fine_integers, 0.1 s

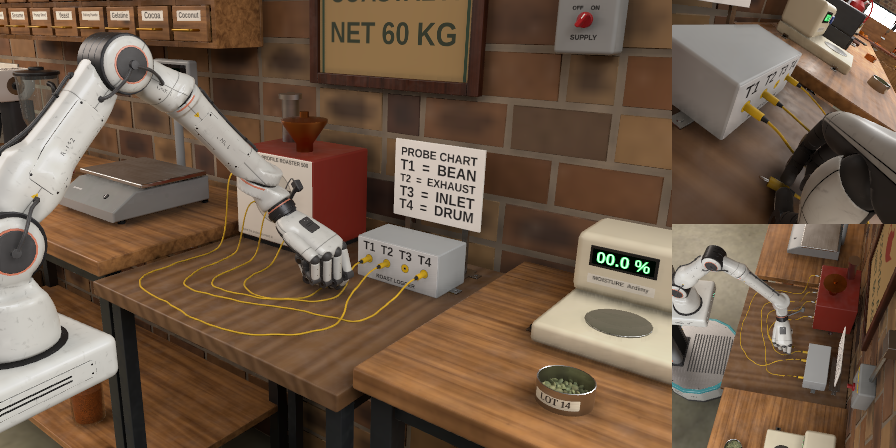R 676 -196 -3, 13 -1 -99, 4 -100 2, 0, tips 24 55 153, 26 80 155, 9 61 99, -14 57 88, -30 56 79. Camera -430 -994 580, 78 55 -30, 57 -82 0
67585,-19641,-337,31203,710,2096,0,2425,5484,15313,2601,7967,15537,943,6133,9895,-1415,5732,8817,-3009,5633,7938

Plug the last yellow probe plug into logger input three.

67591,-19617,-180,31203,710,2098,0,2814,7618,14147,3099,5831,14241,942,6124,9501,-1415,5831,8414,-2907,5707,7635
